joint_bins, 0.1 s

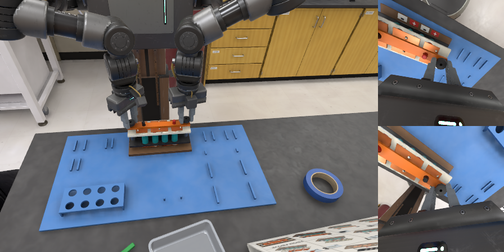R joints 101 8 -108 119 -71 2 152, 406 -64 122, 0 0 -100, 73 -68 0, 26. L joints 109 14 -120 124 -59 2 -153, 409 120 123, 0 0 -100, -19 98 0, 24. Torso joints 835. Base. Camera 1005 12 662, -71 14 -69, 15 99 5

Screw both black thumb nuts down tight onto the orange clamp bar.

129 128 126 128 131 129 133 95 128 128 128 128 128 128 124 91 128 128 128 128
